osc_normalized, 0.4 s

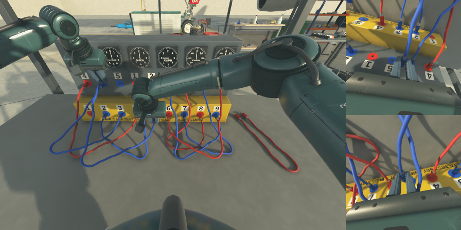R 527 80 77, 43 -1 -90, 1 100 -1, 14. L 600 280 226, 42 -1 -91, 1 100 0, 14. Base. Head 0 40. Camera 115 0 447, 77 0 -64, 0 -100 0

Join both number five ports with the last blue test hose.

[0.022, 0.087, -0.098, 0.000, 0.000, 0.000, 1.00, 0.000, 0.000, 0.000, 0.000, 0.000, 0.000, 1.00, 0.000, 0.000, 0.000, 0.000, 0.000]
